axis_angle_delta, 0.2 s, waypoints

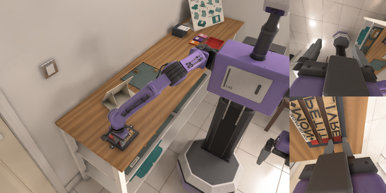R 565 -434 46, 0 0 -100, 1 100 0, 28. L 573 191 469, 0 0 -100, 0 -100 0, 94. Base. Camera 1018 36 1033, -58 -40 -71, -57 82 0

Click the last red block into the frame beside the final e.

right position: 0.0 0.0 0.3; rotation: -0.02 1.00 0.08 0.1
left position: 0.0 0.0 0.0
base: 0.0 0.0 0.0
